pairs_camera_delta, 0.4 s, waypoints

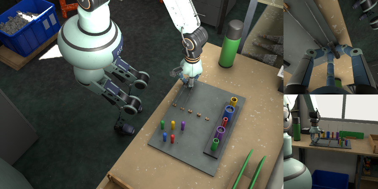R 209 -51 1109, 8 59 80, 3 -80 59, 11, tips 0 -9 147, 17 14 147, -8 4 143. Base. Camera 905, -8 -59 -80

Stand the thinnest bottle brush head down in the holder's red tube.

position x=+45 y=+3 z=-15 rotation rx=-0.1 ry=-0.5 rz=-0.9 grip=-11 thumb thumb_x=+0 thumb_y=+9 thumb_z=-4 index index_x=-11 index_y=-10 index_z=-5 middle middle_x=+4 middle_y=-1 middle_z=-2 | base forward=+0 left=+0 turn_left=+0.0
